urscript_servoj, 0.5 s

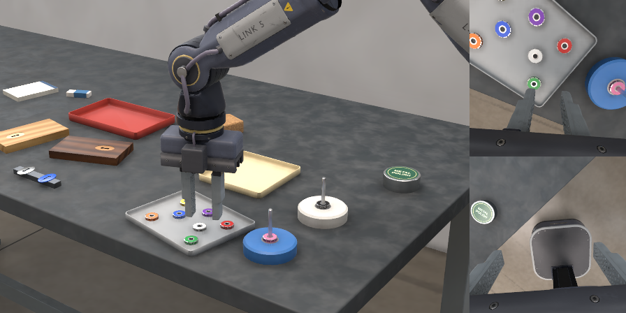R joints -49 42 -12 75 -8 76 41, 440 71 242, 0 0 -100, 0 -100 0, 110. L joints 48 34 -5 74 -11 56 -79, 362 623 62, 0 0 -100, -52 -85 0, 31. Torso joints 495. Camera -645 859 591, 88 -25 -40, -27 -96 -1
servoj([-0.8471, 0.7291, -0.2175, 1.3147, -0.1319, 1.3316, 0.7130]) # right
rq_move(0) # right
servoj([0.8436, 0.5948, -0.0955, 1.2949, -0.1875, 0.9828, -1.3842]) # left
rq_move(184) # left
set_torso([0.495])

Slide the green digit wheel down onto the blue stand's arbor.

servoj([0.8650, 0.6697, -0.0905, 1.2004, -0.1820, 0.9922, -1.4107]) # left
